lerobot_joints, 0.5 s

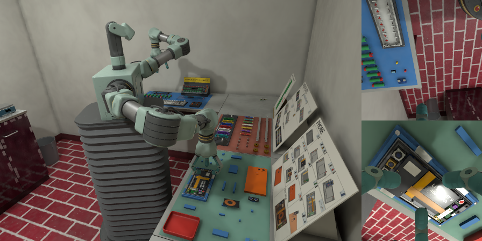R joints 97 62 -115 123 -123 86 -43, 389 -310 858, 0 0 -100, -18 -98 0, 54, tips 0 -35 136, 30 17 136, -30 17 136. L joints 109 24 63 108 21 128 86, 164 588 1122, 0 0 -100, 0 -100 0, 142, tips 0 82 147, 71 -41 147, -71 -41 147. Torso joints 347. Base. Camera 281 -1075 1450, 1 91 -42, 100 -4 -6
{"right_j1.pos": 97.0, "right_j2.pos": 62.5, "right_j3.pos": -114.9, "right_j4.pos": 123.4, "right_j5.pos": -123.0, "right_j6.pos": 86.4, "right_j7.pos": -43.2, "right_grip.pos": 38, "right_thumb_x.pos": 0.0, "right_thumb_y.pos": -35.2, "right_thumb_z.pos": 136.3, "right_index_x.pos": 30.3, "right_index_y.pos": 17.4, "right_index_z.pos": 136.3, "right_middle_x.pos": -30.2, "right_middle_y.pos": 17.0, "right_middle_z.pos": 136.2, "left_j1.pos": 109.1, "left_j2.pos": 23.6, "left_j3.pos": 62.8, "left_j4.pos": 107.8, "left_j5.pos": 21.4, "left_j6.pos": 127.8, "left_j7.pos": 86.3, "left_grip.pos": 100, "left_thumb_x.pos": 0.0, "left_thumb_y.pos": 82.0, "left_thumb_z.pos": 146.6, "left_index_x.pos": 71.1, "left_index_y.pos": -41.1, "left_index_z.pos": 146.5, "left_middle_x.pos": -71.1, "left_middle_y.pos": -41.0, "left_middle_z.pos": 146.5, "t1.pos": 347.2, "forward.pos": 0.0, "left.pos": 0.0, "turn_left.pos": 0.0}

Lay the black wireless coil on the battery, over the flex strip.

{"right_j1.pos": 93.0, "right_j2.pos": 67.7, "right_j3.pos": -108.4, "right_j4.pos": 108.8, "right_j5.pos": -120.1, "right_j6.pos": 89.0, "right_j7.pos": -14.0, "right_grip.pos": 39, "right_thumb_x.pos": 0.0, "right_thumb_y.pos": -35.3, "right_thumb_z.pos": 136.4, "right_index_x.pos": 31.0, "right_index_y.pos": 17.9, "right_index_z.pos": 136.5, "right_middle_x.pos": -30.9, "right_middle_y.pos": 17.3, "right_middle_z.pos": 136.4, "left_j1.pos": 109.1, "left_j2.pos": 23.6, "left_j3.pos": 62.8, "left_j4.pos": 107.8, "left_j5.pos": 21.4, "left_j6.pos": 127.8, "left_j7.pos": 86.3, "left_grip.pos": 100, "left_thumb_x.pos": 0.0, "left_thumb_y.pos": 82.0, "left_thumb_z.pos": 146.6, "left_index_x.pos": 71.1, "left_index_y.pos": -41.1, "left_index_z.pos": 146.5, "left_middle_x.pos": -71.1, "left_middle_y.pos": -41.0, "left_middle_z.pos": 146.5, "t1.pos": 347.2, "forward.pos": 0.1, "left.pos": 0.2, "turn_left.pos": 0.0}
